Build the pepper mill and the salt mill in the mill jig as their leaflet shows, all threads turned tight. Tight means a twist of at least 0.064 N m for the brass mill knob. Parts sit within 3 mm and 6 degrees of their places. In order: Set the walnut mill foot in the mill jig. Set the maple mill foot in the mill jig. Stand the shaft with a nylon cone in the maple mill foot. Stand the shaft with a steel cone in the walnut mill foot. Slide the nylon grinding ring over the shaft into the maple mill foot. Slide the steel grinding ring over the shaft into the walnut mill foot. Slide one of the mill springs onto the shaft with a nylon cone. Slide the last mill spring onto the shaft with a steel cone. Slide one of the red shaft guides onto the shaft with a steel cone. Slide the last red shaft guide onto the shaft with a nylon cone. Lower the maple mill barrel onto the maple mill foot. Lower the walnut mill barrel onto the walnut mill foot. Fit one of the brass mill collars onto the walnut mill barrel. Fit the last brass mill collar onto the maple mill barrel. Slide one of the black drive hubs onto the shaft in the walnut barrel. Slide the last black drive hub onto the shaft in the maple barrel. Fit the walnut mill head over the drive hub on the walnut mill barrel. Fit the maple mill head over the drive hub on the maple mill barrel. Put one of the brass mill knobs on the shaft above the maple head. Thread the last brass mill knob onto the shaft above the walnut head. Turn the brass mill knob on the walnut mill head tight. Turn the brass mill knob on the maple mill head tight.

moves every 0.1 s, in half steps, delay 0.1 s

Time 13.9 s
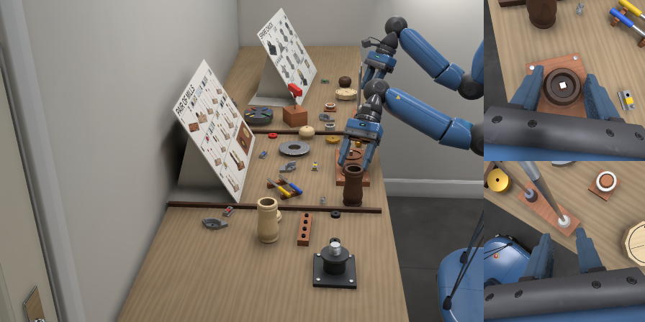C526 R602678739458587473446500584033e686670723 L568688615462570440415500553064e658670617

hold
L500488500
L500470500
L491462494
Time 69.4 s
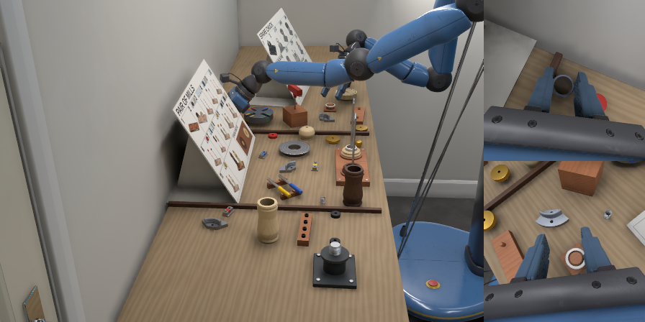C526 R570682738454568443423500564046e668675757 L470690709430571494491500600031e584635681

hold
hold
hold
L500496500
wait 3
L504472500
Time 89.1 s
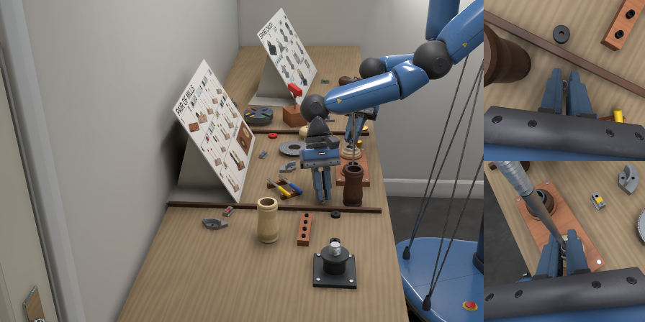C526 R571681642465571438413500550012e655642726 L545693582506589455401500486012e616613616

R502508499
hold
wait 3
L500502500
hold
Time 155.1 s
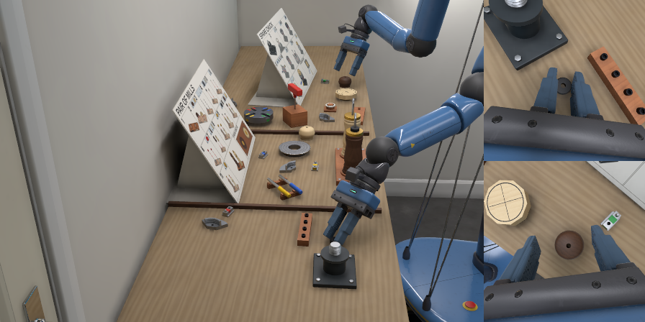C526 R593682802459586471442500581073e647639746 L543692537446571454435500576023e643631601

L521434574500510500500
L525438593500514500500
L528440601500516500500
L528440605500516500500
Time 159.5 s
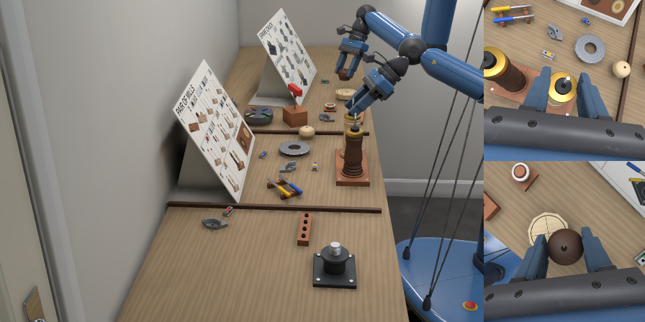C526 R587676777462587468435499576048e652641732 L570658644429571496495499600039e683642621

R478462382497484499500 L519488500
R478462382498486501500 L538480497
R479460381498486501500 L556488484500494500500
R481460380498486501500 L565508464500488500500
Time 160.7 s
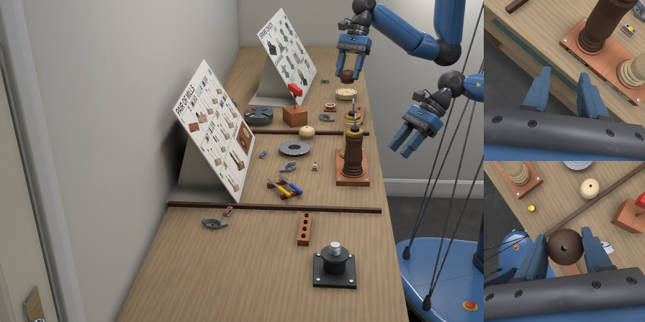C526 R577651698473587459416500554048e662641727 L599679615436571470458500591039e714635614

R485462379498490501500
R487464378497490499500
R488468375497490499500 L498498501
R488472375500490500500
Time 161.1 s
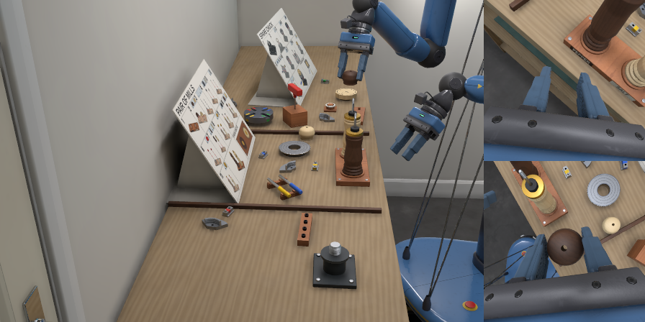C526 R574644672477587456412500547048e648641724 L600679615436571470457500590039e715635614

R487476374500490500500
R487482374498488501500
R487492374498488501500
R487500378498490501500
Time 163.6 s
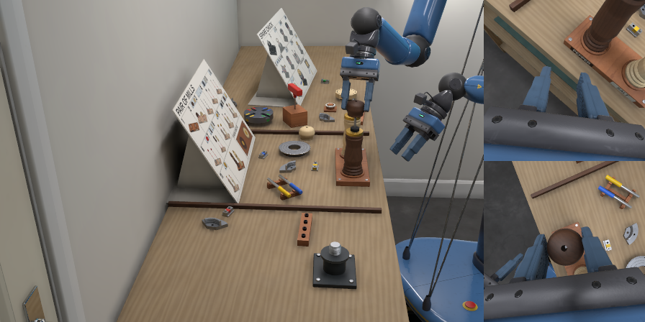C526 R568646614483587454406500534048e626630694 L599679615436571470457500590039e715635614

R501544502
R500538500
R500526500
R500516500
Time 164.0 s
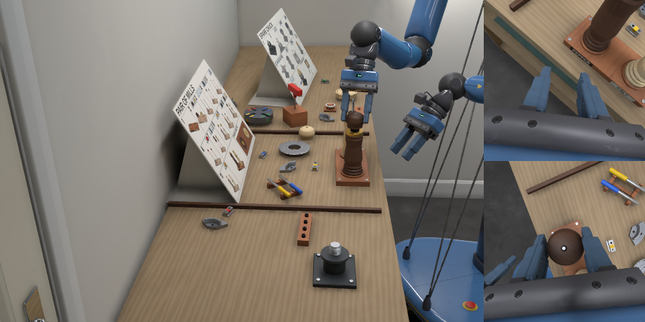C526 R568654614483587453406500534048e628632696 L599679615436571470457500590039e715635614

R500512500
R500508500
hold
hold
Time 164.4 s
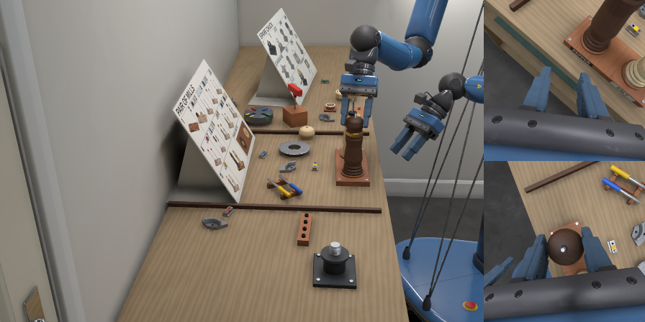C526 R568656614483587453406500534048e628633697 L599679615436571470457500590039e715635614

R500500500500500500515
hold
hold
hold
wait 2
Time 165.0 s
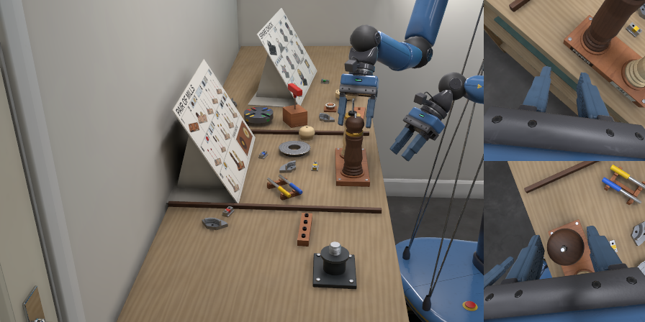C526 R568656614483587453406500534063e629633697 L599679615436571470457500590039e715635614

R500488500
R501468502
R499452503500498500500
R496444505500492500500
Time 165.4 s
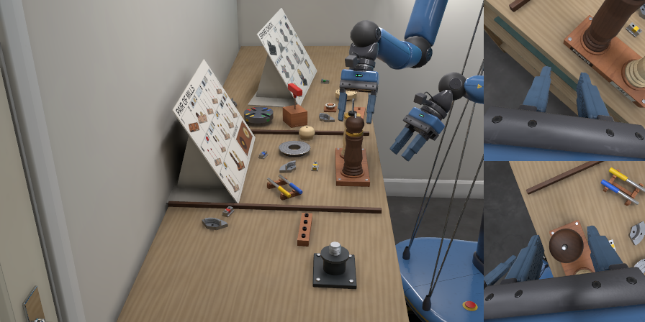C526 R568652614483587453406500533063e628632697 L599679615436571470457500590039e715635614

R485456517500476500483
R469482536502454499500
R456506554503436498500
R449520565504422500500
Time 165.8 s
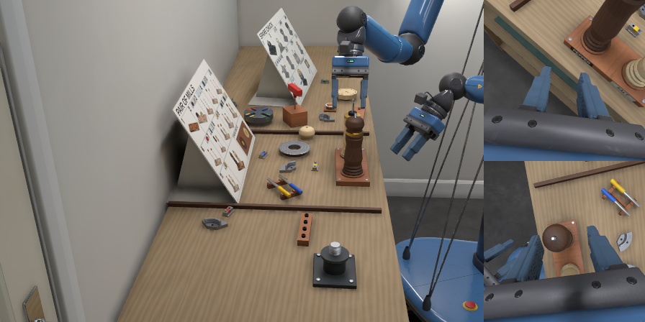C526 R563645620496587451400500508063e622629695 L600679615436571470457500590039e715635614

R447530569503418501500
R444536568504416502500
R447540569505416504500
R449540570505416504500
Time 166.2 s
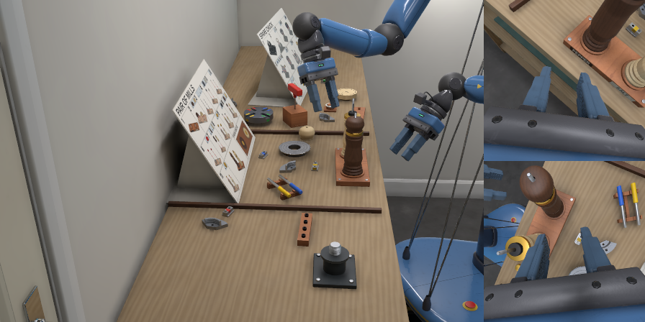C526 R551652635524588460414500449046e606622697 L599679615436571470457500590039e715635614

R450540571505416504500
R453538575504416507500
R457532579503416508500
R462526583502416506500
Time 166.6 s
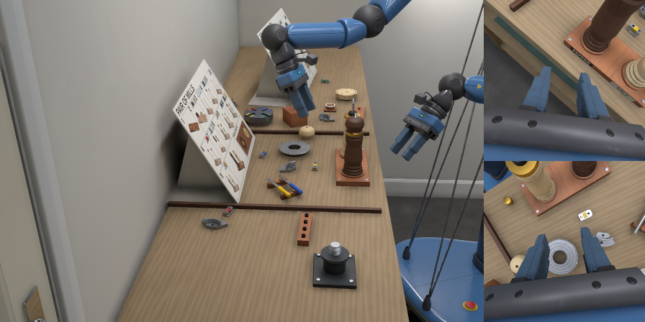C526 R540661651539590483462500408046e591607695 L599679615436571470457500590039e715635614

R467520587502416506500
R470516587502414506500
R470512587500414504500 L490486506500494500500
R468512588501416502500 L472464515501482497500
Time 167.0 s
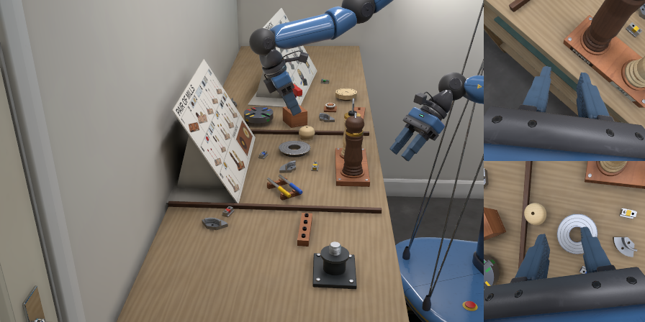C526 R533665670538592509525500403046e583595695 L599679615437571469457500590039e715635614

R465514588502416499500 L454442524502472496500
R460516587503414498500 L440424533504466495500
R454518585507416496500 L434416537504462495500
R450520586510416494500 L427418539504460495500
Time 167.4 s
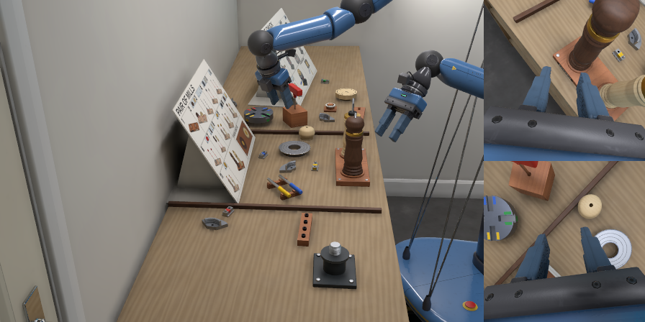C526 R524668689526591532578500437046e582596698 L588665621446573458438500579039e697640617

R446522583513416494500 L426430537504458495500
R442524581515416498500 L426446537504460495500
R439526579517416501500 L424466536504460495500
R436528578518416503500 L416486536505458497500
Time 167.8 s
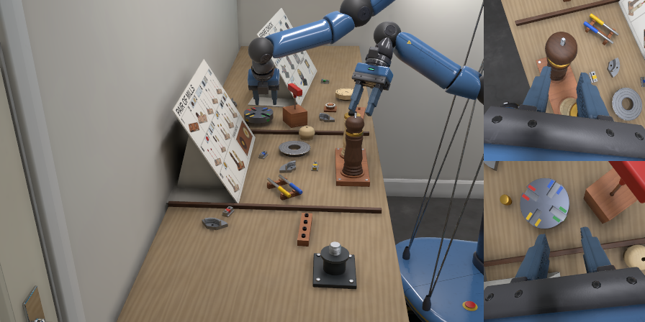C526 R512672707503586550600499495046e583600702 L572652629464576446417500556039e664640630

R434528575518420505500 L415504534506454498535
R437526568514424508500 L421518533508450497500
R443522564514428510500 L433526533508448497500
R447520559512434511500 L451528531512446500500
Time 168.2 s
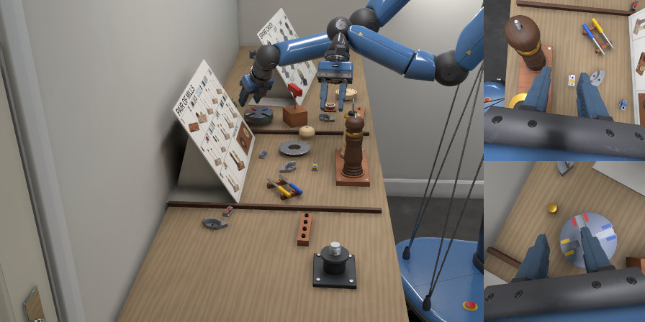C526 R498678723469580552586499551046e591612710 L554653636487579440402500522039e637627641

R450520553510438512500 L465530531513444501500
R457516544507444512500 L481530533515438502500
R464514537506450510500 L495528536517428504500
R475510525504466510500 L506524539518420505500
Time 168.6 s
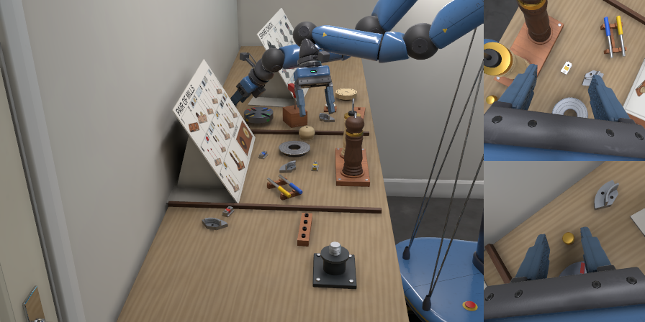C526 R487682735443573538555499583046e598621719 L547659644513584448403500476074e617610646

R489504512502484506500 L513522539517418508500
L517520539514420510500
L517518539511418510500
R503498498 L514516541508418509500
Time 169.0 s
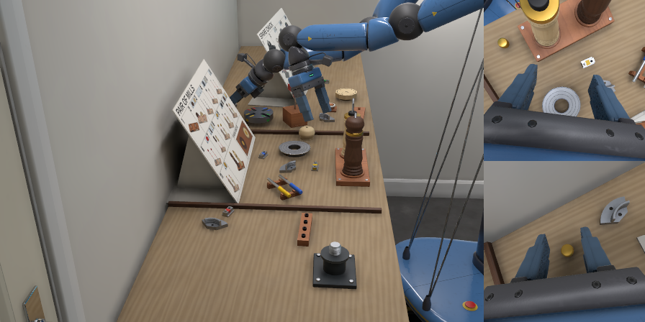C526 R485683737437571532545500589046e599622723 L550664652532590472435500424074e606596646

L509514541505418508500
L508516542502418506500
L504516545500418504500
L500516545501416502500
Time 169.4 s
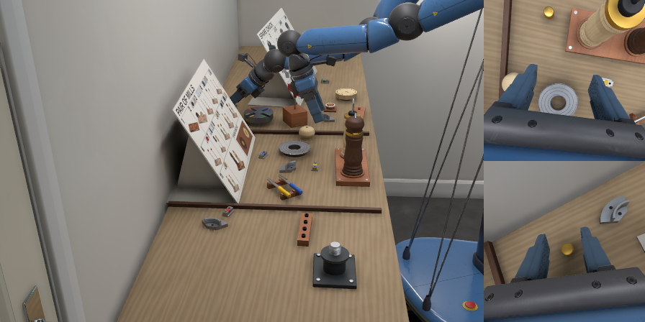C526 R485683737437570532545500589046e600623723 L552668662537593497492500400074e605595643

L496518543502416499500
L493520545502418496500
L489522547504418495500
L488524548506418494500
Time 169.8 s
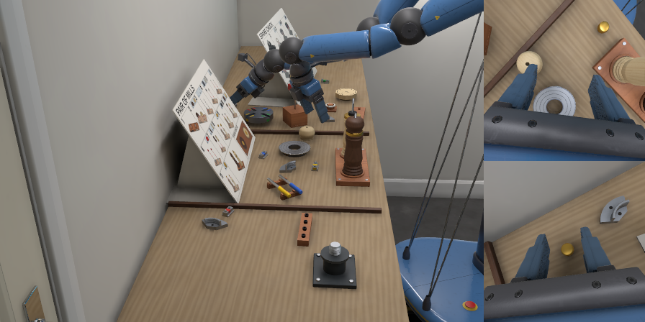C526 R485683737437570532545500589046e600623723 L550672672533592520552500415074e606598641

L486526549507418493500
L483526548510418494500
L484528546511418495500
L485526540511424498500
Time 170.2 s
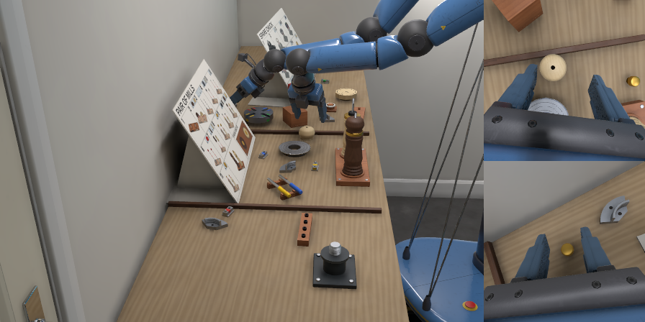C526 R485683737437571532545500589046e600623723 L547678682518589542592500462074e611605639

L488520534507438500500
L493512523504460500500
L496506509503482501500
hold
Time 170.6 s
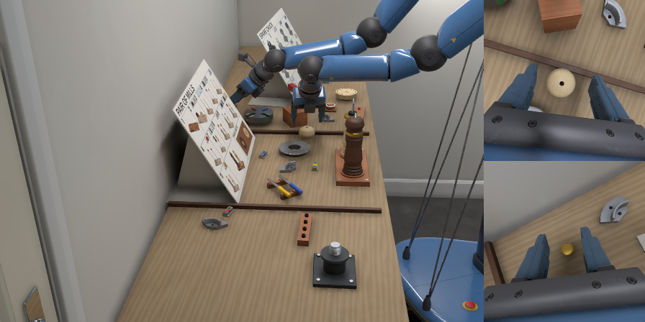C526 R485683737437570532545500589046e600623723 L545682689500587550600500500074e620616639

L502500499500500500500
L502500499
L502512499500500500488
L500534500
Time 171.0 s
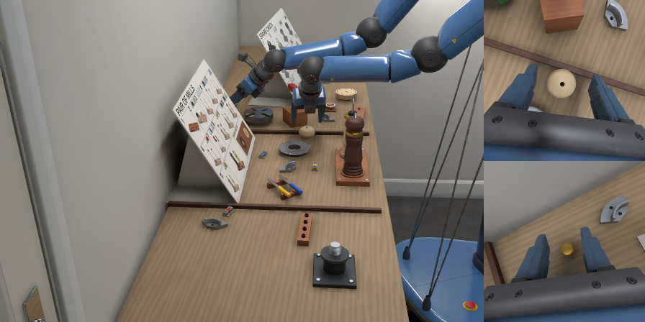C526 R485683737437570532545500589046e600623723 L545682688499587550600500501074e621616638

L501548502
L500544500
L500530500
L500512500
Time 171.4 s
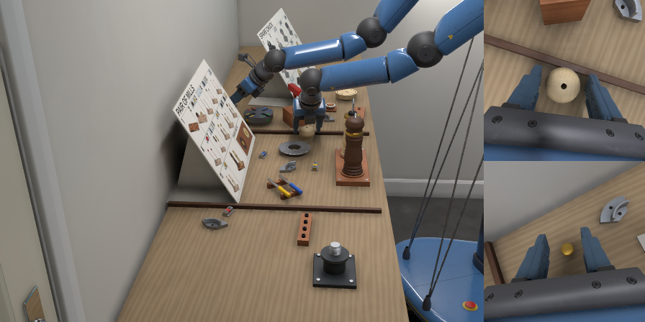C526 R485683737437570532545500589046e600623723 L545691689500587550600500501062e618613639

hold
hold
L502500499500500500477
hold
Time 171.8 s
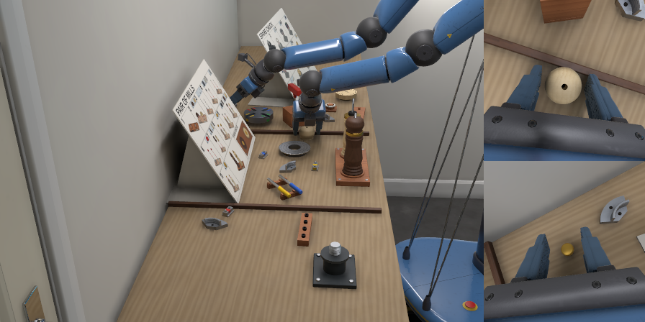C526 R485683737437570532545500589046e600623723 L545692689499586550600500501062e617612640

hold
L500500500
hold
hold
hold
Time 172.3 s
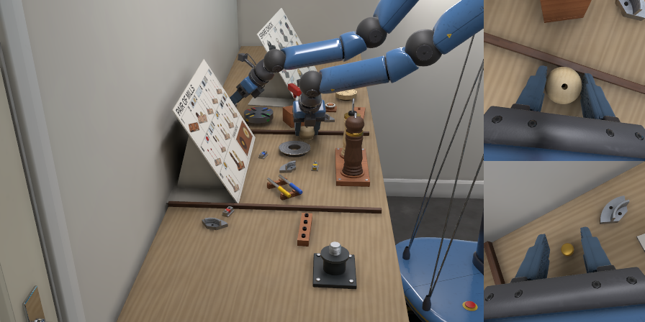C526 R485683737437570532545500589046e600623723 L545692689499586550600500501048e617612640

hold
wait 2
L501470497
L503442493500494500500
L512438481500482500500
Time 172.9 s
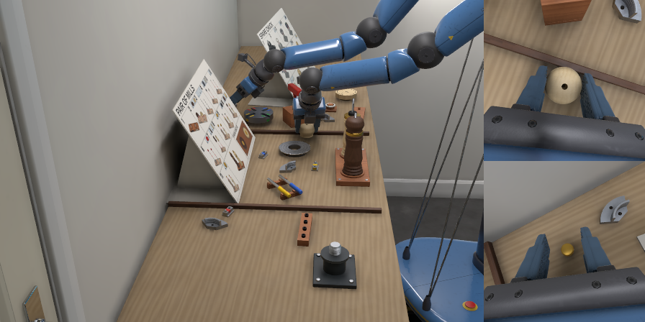C526 R485683737437571532545500589046e600623723 L545688688499587550600500502048e618614639

L519442467500472500500
L523444457500466500500
L526436451500458500500
L529428444502452499500
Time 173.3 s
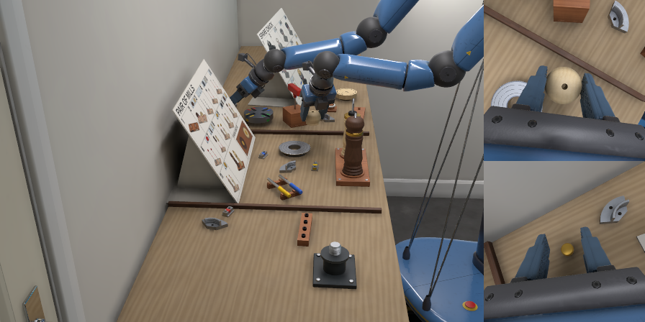C526 R485683737437570532545500589046e600623723 L549675681488587548597501524048e632626634

L533422437502446499500
L536418430499442498500
L538414424499438498500
L538412422500438500500
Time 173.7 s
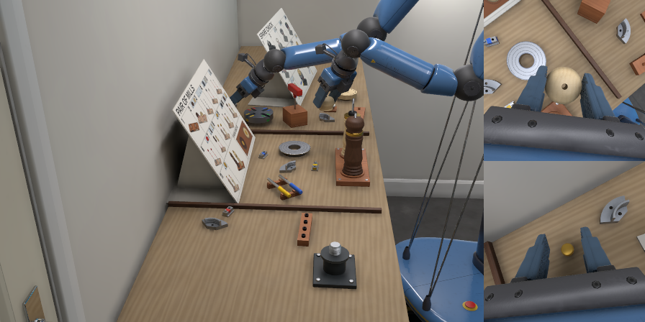C526 R485683737437570532545500589046e600623723 L556657666469587539579500561048e646634629

L536422433500446500500
L526440448499456498500
L515464467499472498500
L506486487500488500500
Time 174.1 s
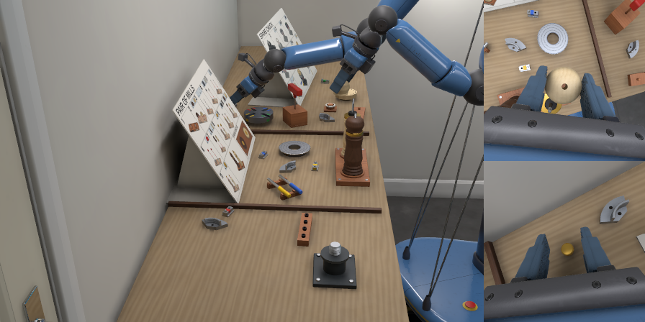C526 R485683737437570532545500589046e600623723 L563642653457587526552500586048e653637627

hold
hold
L502500496
L517500482
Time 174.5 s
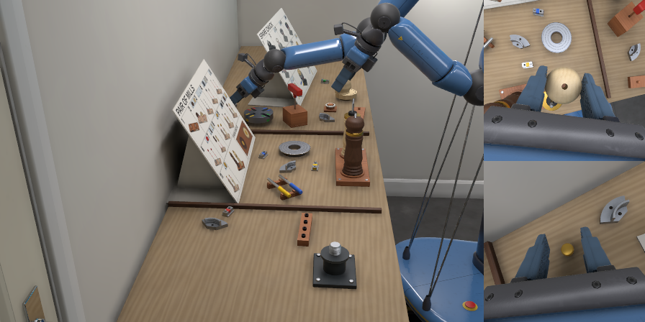C526 R485683737437571532545500589046e600623723 L563642652456587525549500587048e653637627

L532502468
L532508468
L525514475
L513520487
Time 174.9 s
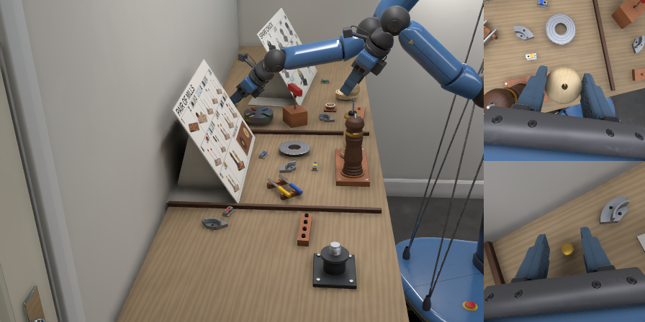C526 R485683737437570532545500589046e600623723 L569643646456586525549500587048e659639625

R498504501500500500488 L504526495
R496524500 L500538500
R496542500 L500546500
R499544498 L500538500
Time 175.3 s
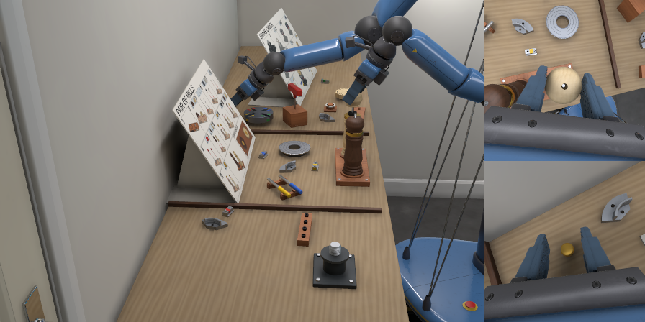C526 R485686737437571532546500589042e598622723 L570650645456587525549500587048e663640624

R502534499 L500526500
R502520499 L500516500
L502514499
L502508499
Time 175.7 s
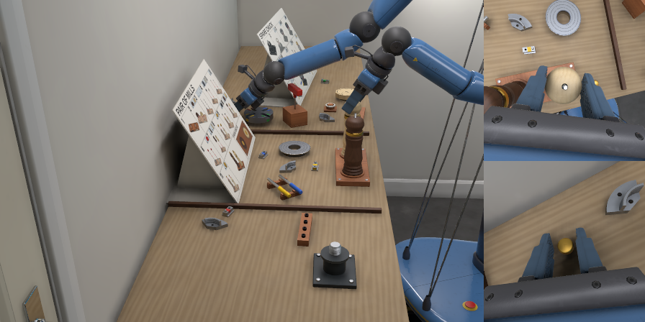C526 R484693737437570532546500589034e594618723 L570656645456586525549500587048e667640623

R500498500499500498500
hold
R500498500500500500477
R500500500
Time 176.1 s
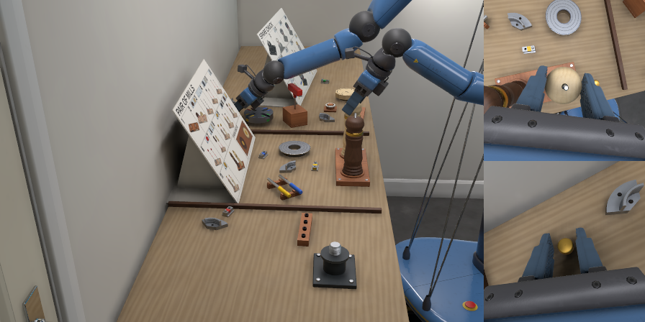C526 R484693737437571532545500589034e594618723 L570656645456586525549500587048e667641623

hold
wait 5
R500498500
hold
hold
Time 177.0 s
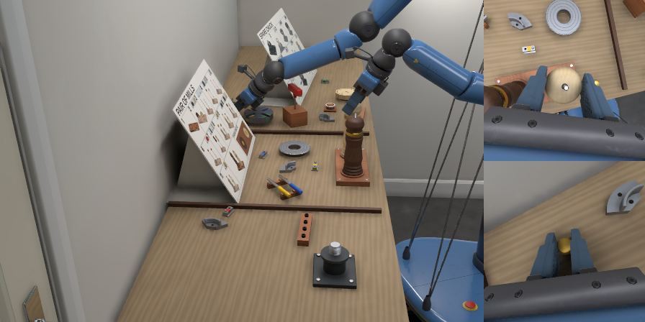C526 R484693737437571532545500589021e594618723 L570656645456586525549500587048e667641623

R502472496 L500502500500500500515
R506444487
R516442457500496500500
R527452426500492500500
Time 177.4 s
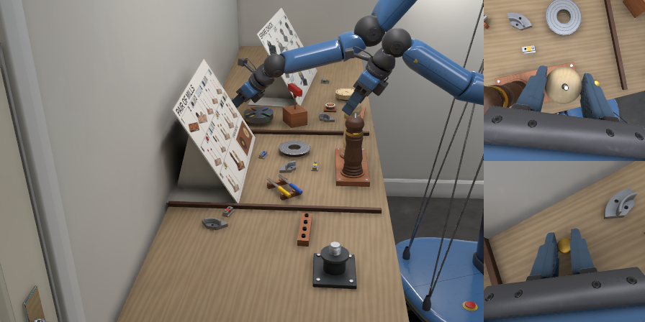C526 R485685735437571532545500589021e598621722 L570656645456587525549500587055e667641623

R536456404500492500500 L500498500
R543456392500492500500
R547460388500490500500
R548464389500490500500 L502496499
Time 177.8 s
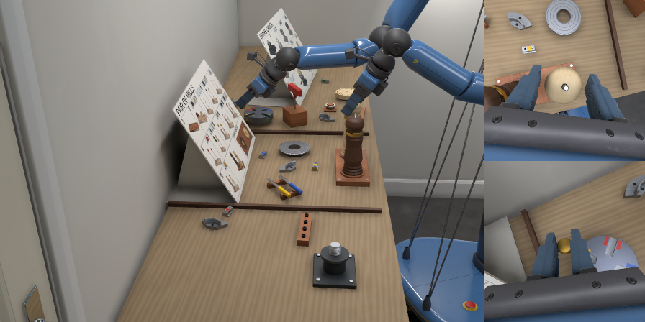C526 R494675713435571527539500592021e608628716 L570657645456586525549500587063e667641623

R550464388500490500500 L510484496
R547464390500490500500 L520470490
R541470403500492500500 L530460484
R532474423500494500500 L538460478
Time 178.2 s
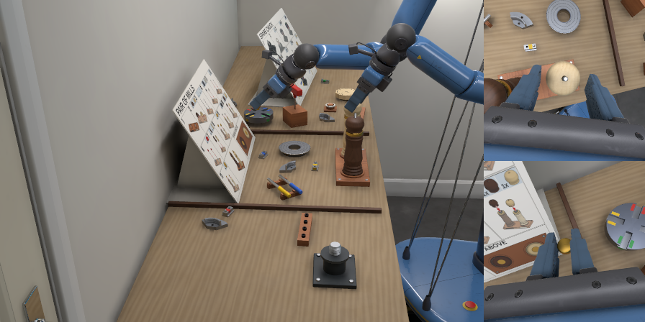C526 R505667689433571522532500595021e616631710 L573652644456586525549500587063e668641623

R518486458500496500500 L541488474499502498500
R506496487500498500500 L540524473501504497500
L535560466
R498500501 L532584454
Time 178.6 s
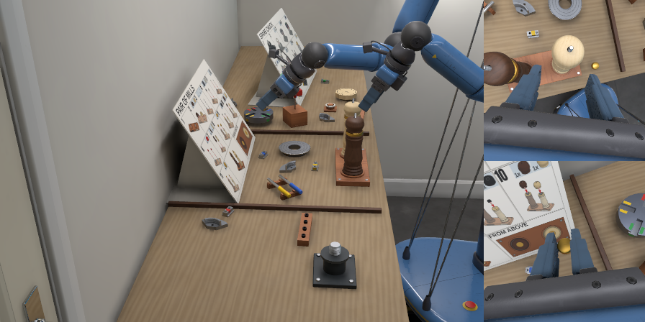C526 R508665681433571521530500596021e618631706 L582652638457587526551500586063e674641622

L534594448
L535592450498498501500
L531580459
L524562471500498500500
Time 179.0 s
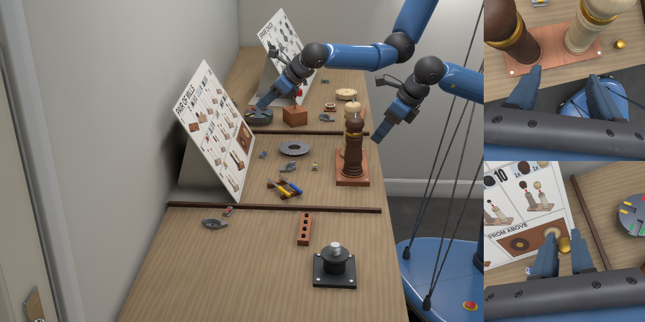C526 R508665681433571521530500596021e618631706 L589673627457587525550500586063e690641623

L514534484500498500500
L504512495
hold
hold
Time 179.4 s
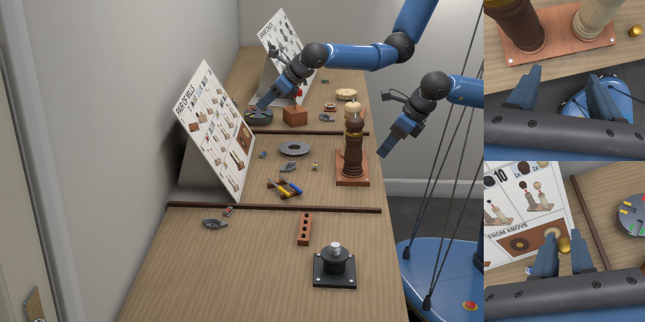C526 R508665681433571521530500596021e618631706 L592679624457587525550500587063e694641624

B499500500
B492499500
B478497500
B463495500
B451494500
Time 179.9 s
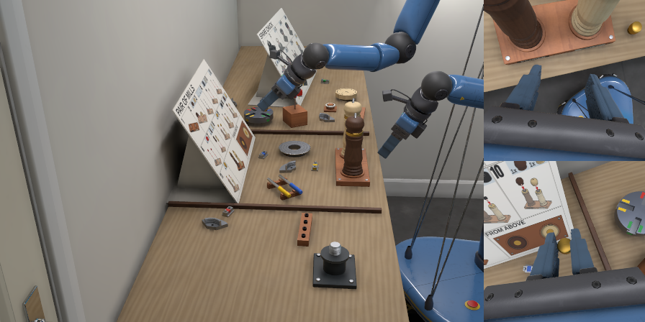C526 R510666682433571521530499596021e621631708 L594680625457587525550499587063e698641626

B445493500
B444493500
B449494500
B459495499
